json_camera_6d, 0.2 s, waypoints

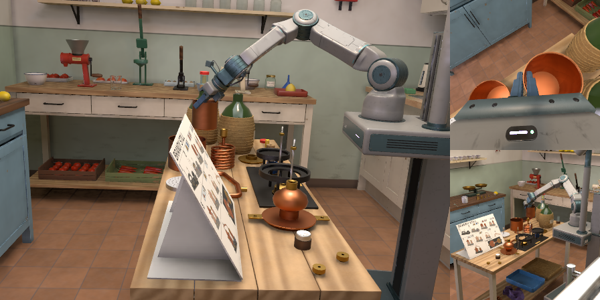R -106 -177 1679, -66 57 50, 48 -19 86, 7. Base. Camera 1231, 5 -97 -25
{"arm": {"position": [-0.106, -0.177, 1.679], "rotation": [-0.584, -0.798, 0.146, 0.478, -0.194, 0.857], "gripper": 0.007}, "base": [0.000, 0.000, 0.000]}

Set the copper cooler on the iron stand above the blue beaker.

{"arm": {"position": [-0.066, -0.207, 1.639], "rotation": [-0.572, -0.803, 0.167, 0.509, -0.188, 0.840], "gripper": 0.000}, "base": [0.000, 0.000, 0.000]}
